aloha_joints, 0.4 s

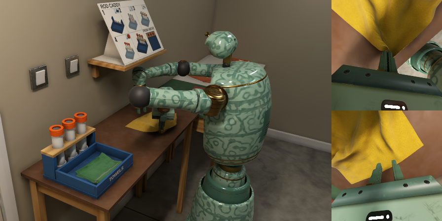R joints 98 -1 -90 61 -122 111 55, 542 34 64, -13 2 -99, 49 87 -5, 29. L joints 114 45 -115 140 96 -77 58, 367 137 49, 12 -15 -98, -87 -49 -3, 2. Torso joints 243. Base. Camera -211 1430 805, 36 -83 -42, -90 -42 7
[1.994, 0.786, -2.004, 2.440, 1.683, -1.342, 1.010, 0.02, 1.718, -0.013, -1.575, 1.059, -2.127, 1.929, 0.963, 0.26, 0.243, 0.000, 0.000, 0.000]

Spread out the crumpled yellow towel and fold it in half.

[1.991, 0.775, -2.001, 2.434, 1.681, -1.340, 1.015, 0.01, 1.718, -0.013, -1.574, 1.059, -2.128, 1.928, 0.965, 0.26, 0.243, 0.000, 0.002, 0.000]
